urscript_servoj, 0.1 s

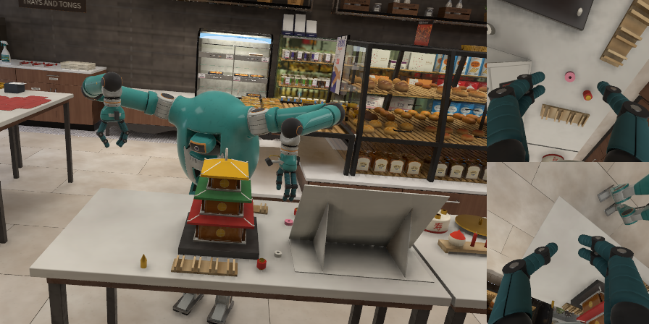R joints 111 76 -62 106 107 -103 -90, 472 -232 213, 0 0 -100, -85 53 0, 31, tips 0 -24 145, 12 23 146, -12 24 146. L joints 107 109 -82 111 -75 85 -121, 415 442 134, 0 0 -100, -83 -56 0, 81, tips 0 55 146, 12 -42 147, -12 -44 147. Torso joints 410. Base. Camera 1713 694 678, -90 -29 -32, -33 94 8
servoj([1.9429, 1.3272, -1.0808, 1.8429, 1.8610, -1.7995, -1.5721]) # right
rq_move(193) # right
set_thumb([0.000, -0.024, 0.145]) # right
set_index([0.012, 0.023, 0.146]) # right
set_middle([-0.012, 0.024, 0.146]) # right
servoj([1.8634, 1.9046, -1.4334, 1.9307, -1.3045, 1.4921, -2.1113]) # left
rq_move(92) # left
set_thumb([0.000, 0.055, 0.146]) # left
set_index([0.012, -0.042, 0.147]) # left
set_middle([-0.012, -0.044, 0.147]) # left
set_torso([0.410])
set_base([0.000, 0.000, 0.0000])

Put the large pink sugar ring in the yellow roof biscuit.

servoj([1.9430, 1.3266, -1.0813, 1.8419, 1.8603, -1.8001, -1.5726]) # right
rq_move(192) # right
set_thumb([0.000, -0.025, 0.145]) # right
set_index([0.012, 0.024, 0.146]) # right
servoj([1.7600, 1.9656, -1.4922, 1.9837, -1.3465, 1.3439, -2.1127]) # left
rq_move(129) # left
set_thumb([0.000, 0.046, 0.146]) # left
set_index([0.012, -0.030, 0.147]) # left
set_middle([-0.012, -0.032, 0.147]) # left
set_base([0.000, 0.000, -0.0003])
